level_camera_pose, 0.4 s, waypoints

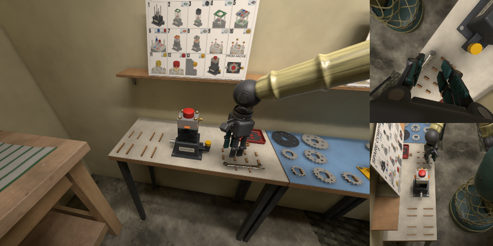R 193 405 404, -1 100 -2, -20 2 98, 42. Camera 509, 0 57 82, 100 0 0
R548601351499600498480502598042

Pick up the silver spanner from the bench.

R555615349498600498511503599042
